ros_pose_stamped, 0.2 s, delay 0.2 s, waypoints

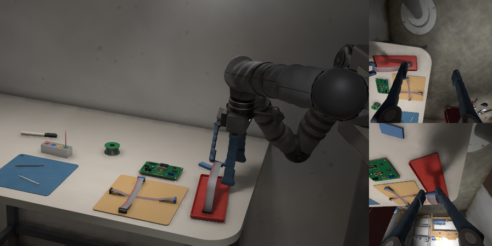R 435 -210 103, 30 37 -88, -90 42 -13, 28. L 458 71 219, 0 0 -100, 40 92 0, 124. Camera 774 1304 859, -13 -91 -38, -99 11 7
right_pose: {position: {x: 0.4351, y: -0.2097, z: 0.1031}, orientation: {x: -0.531, y: 0.811, z: 0.074, w: 0.234}}
right_gripper: {position: 0.0284}
left_pose: {position: {x: 0.4585, y: 0.0705, z: 0.2193}, orientation: {x: 0.206, y: 0.979, z: 0.000, w: 0.001}}
left_gripper: {position: 0.1240}

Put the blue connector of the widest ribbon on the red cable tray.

right_pose: {position: {x: 0.4311, y: -0.2445, z: 0.0381}, orientation: {x: -0.553, y: 0.825, z: 0.025, w: 0.113}}
right_gripper: {position: 0.0012}
left_pose: {position: {x: 0.4577, y: 0.0707, z: 0.2193}, orientation: {x: 0.206, y: 0.979, z: 0.000, w: 0.000}}
